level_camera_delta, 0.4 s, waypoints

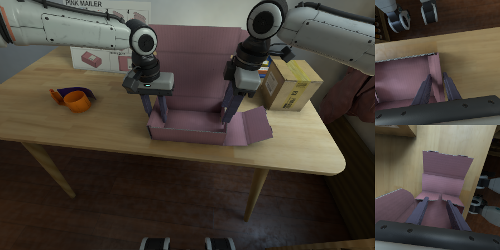R 125 347 353, -10 99 5, -10 4 -99, 55. L -103 392 367, 1 100 1, -99 1 10, 34. Base. Head 0 50. Camera 425, 0 76 65, 100 0 0

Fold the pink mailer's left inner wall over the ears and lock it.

R503526499498500498502 L494497503499500500475 B500500500
